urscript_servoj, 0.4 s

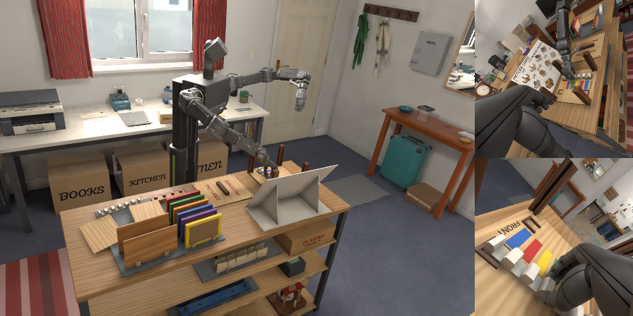R joints 85 28 -122 86 80 -18 5, 551 -53 42, 6 -2 -100, 50 86 2, 17, tips 12 22 105, 17 52 106, 3 53 105, -10 50 101, -23 48 92. L joints 106 69 -92 85 124 -80 -53, 508 345 341, 0 0 -100, -35 94 0, 81, tips 13 10 103, 18 -89 104, 3 -90 105, -11 -90 102, -24 -88 86. Torso joints 824. Base. Camera 1178 -1653 1079, -41 77 -48, 86 51 9
servoj([1.4922, 0.4918, -2.1209, 1.4948, 1.3900, -0.3187, 0.0909]) # right
rq_move(200) # right
set_thumb([0.012, 0.022, 0.105]) # right
set_index([0.017, 0.052, 0.106]) # right
set_middle([0.003, 0.053, 0.105]) # right
set_ring([-0.010, 0.050, 0.101]) # right
set_little([-0.023, 0.048, 0.092]) # right
servoj([1.8416, 1.2102, -1.6144, 1.4759, 2.1613, -1.3972, -0.9329]) # left
rq_move(0) # left
set_thumb([0.013, 0.010, 0.103]) # left
set_index([0.018, -0.089, 0.104]) # left
set_middle([0.003, -0.090, 0.105]) # left
set_ring([-0.011, -0.090, 0.102]) # left
set_little([-0.024, -0.088, 0.086]) # left
set_torso([0.824])
set_base([0.000, 0.000, 0.0000])

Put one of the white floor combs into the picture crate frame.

servoj([1.4817, 0.4892, -2.1212, 1.4849, 1.3865, -0.3121, 0.0884]) # right
rq_move(247) # right
set_thumb([0.015, 0.038, 0.101]) # right
set_index([0.017, 0.039, 0.101]) # right
set_middle([0.004, 0.050, 0.104]) # right
